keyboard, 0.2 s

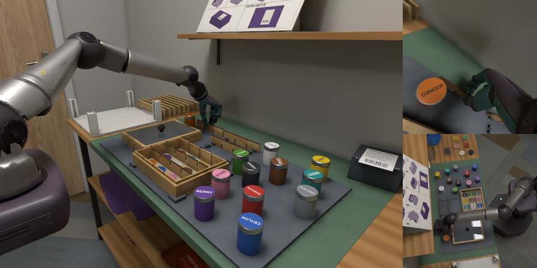R 30 345 1002, 0 100 0, 78 0 63, 12, tips 15 33 125, 24 60 126, 6 60 125, -10 40 66, -21 39 60. Base. Camera 394, 0 37 93, 100 1 0

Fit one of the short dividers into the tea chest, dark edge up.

> f4 s1 x1
